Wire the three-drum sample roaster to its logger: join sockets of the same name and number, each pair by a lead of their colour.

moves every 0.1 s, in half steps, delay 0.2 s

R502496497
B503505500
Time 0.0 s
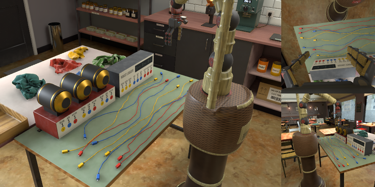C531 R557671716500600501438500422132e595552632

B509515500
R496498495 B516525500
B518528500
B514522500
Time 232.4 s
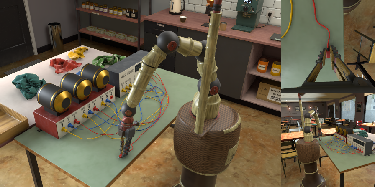C531 R475776550488598487574500433013e533618575

hold
hold
R502472501
R502446504
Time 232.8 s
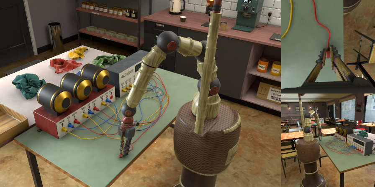C531 R475776550488598487574500433013e533618575

R500422514499508502500
R499420533500518500500
R494438562500526500500
R489468587501530498500
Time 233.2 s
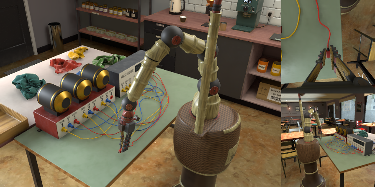C531 R474761555486598487569500427013e540609579

R488488603501532498500
R486494609501532498500
R486494609502532501500
R488492610502532501500
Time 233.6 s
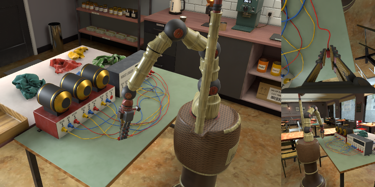C531 R472759576485598490551499414013e542606588

R488492610502532501500
R489494611503532499500
R488496610503534499500
R488494610503534499500
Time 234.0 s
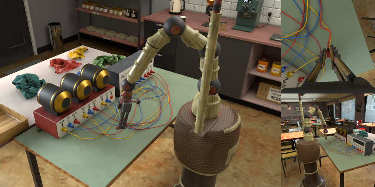C531 R469758599483598494530499405013e542605598

R488494610502532501500
R489494611502532501500
R489494611503532499500
R488494610503532499500
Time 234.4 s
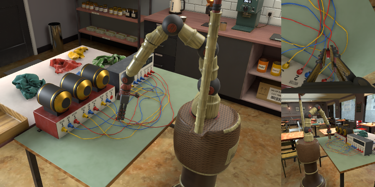C531 R467757622482598497507499400013e541606607

R486496612503532499500
R488496610502532501500
R488494610502532501500
R488494610503534499500
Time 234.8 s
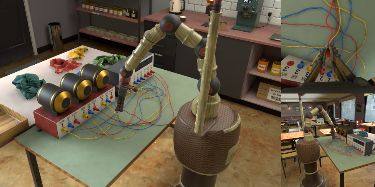C531 R464757642482598501487499401013e539608617

R489496611503534499500
R486500609503532499500
R482510604502532501500
R479522595502532501500
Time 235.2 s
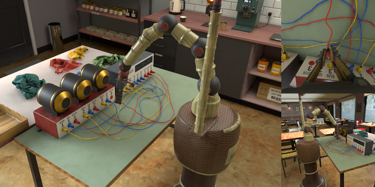C531 R461757667484599506461499408013e536612627

R479528573502528501500
R482530548503522499500
R489524524
R494512508503504502500
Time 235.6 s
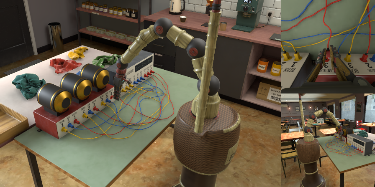C531 R456763681486599509445500416013e530620635

R499502502
hold
hold
hold
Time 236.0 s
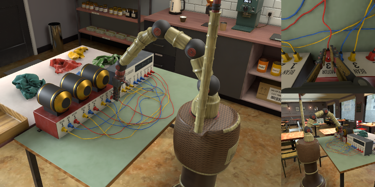C531 R456764681485598510445500417013e529621636

R501498503
R497498505
R494498505
R493496507
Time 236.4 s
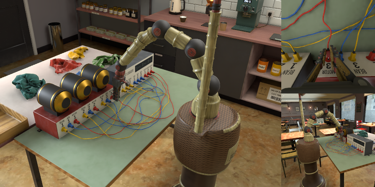C531 R455764682485598510445500417013e529622636

R492494509501502503500
R492492509
R489492509504500505500
R484490513
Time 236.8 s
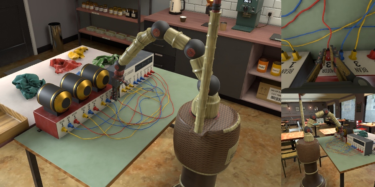C531 R454765683485598510444500417013e528623637

R481490514504500505500
R477490516503500507500
R473488518504500508500
R471488521506500509500
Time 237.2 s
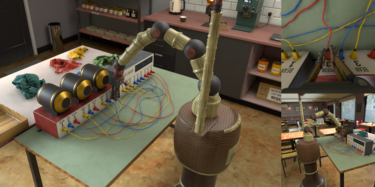C531 R453765683485598510444500417013e527624638

R471488521
hold
hold
hold
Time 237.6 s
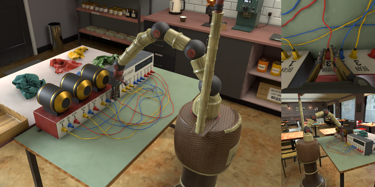C531 R452765684485598511444500417013e526625638

R489492509502500504511
R501496503500500500500
R502498501500500500500
hold
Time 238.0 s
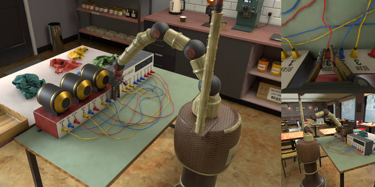C531 R452765684486599510444500417017e526625638

R507496497501500503500
hold
hold
hold
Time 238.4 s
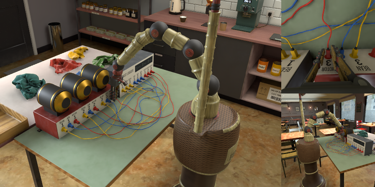C531 R452765684485598510444500417024e527624638

hold
hold
hold
R511482495
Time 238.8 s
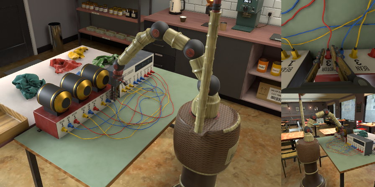C531 R452765684485598510444500417024e527624638

R521464487
R535440478
R548424469
R553416468
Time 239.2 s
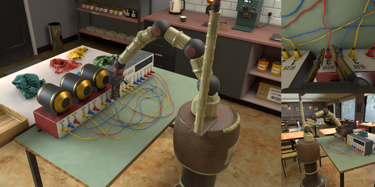C531 R457757681485598510444500417024e531618635

R553422468
R540442477
R525464485
R511484495
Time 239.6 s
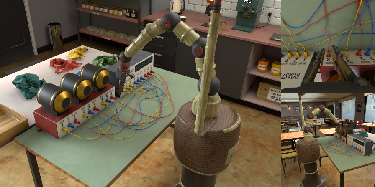C531 R466743675484598510444500417024e543606628

hold
hold
hold
hold
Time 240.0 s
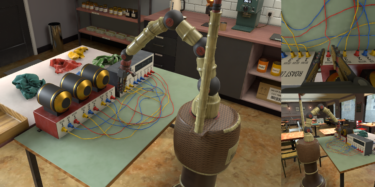C531 R466743674485598510444500417024e544605627

hold
R503496499
hold
hold
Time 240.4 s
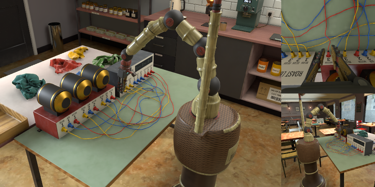C531 R467742674485598510444500417024e544605627

hold
hold
hold
hold
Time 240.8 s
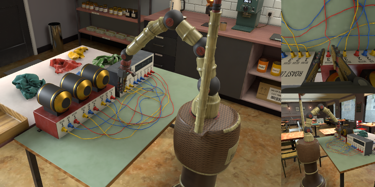C531 R466742674485598510444500417024e544605627

hold
hold
hold
hold
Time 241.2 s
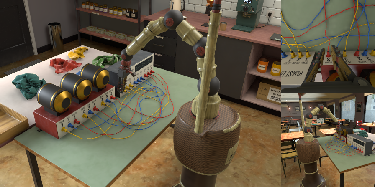C531 R466742674485598510444500417024e544605627

done
